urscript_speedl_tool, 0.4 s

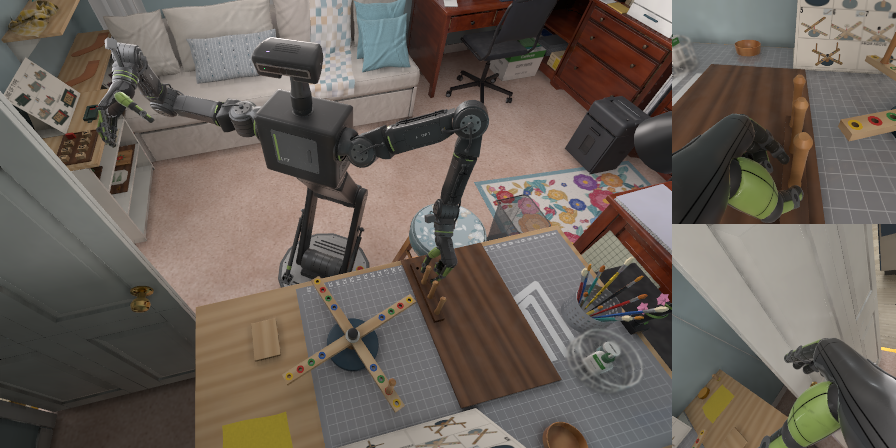R -571 583 770, 55 49 -68, -81 13 -57, 96, tips 15 -12 123, 21 106 124, 4 106 125, -13 107 122, -28 104 102. L 276 1034 563, -51 79 -34, -55 1 84, 16, tips 15 -25 124, 15 -68 126, 6 -43 74, -10 -40 66, -21 -39 59. Base. Camera 1970, -2 80 60, 100 3 0

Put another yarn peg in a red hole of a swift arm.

speedl(in_tool([0.000, 0.001, 0.000, 0.00, 0.00, 0.00]), a=5) # right
rq_move(0) # right
set_thumb([0.000, 0.000, 0.000]) # right
set_index([0.000, 0.000, 0.000]) # right
set_middle([0.000, 0.000, 0.000]) # right
set_ring([0.000, 0.000, 0.000]) # right
set_little([0.000, 0.000, 0.000]) # right
speedl(in_tool([0.000, 0.001, 0.026, 0.00, 0.00, 0.00]), a=5) # left
rq_move(213) # left
set_thumb([0.000, 0.000, 0.000]) # left
set_index([0.000, 0.000, 0.000]) # left
set_middle([0.000, 0.000, 0.000]) # left
set_ring([0.000, 0.000, 0.000]) # left
set_little([0.000, 0.000, 0.000]) # left
set_base([0.000, 0.000, 0.000])
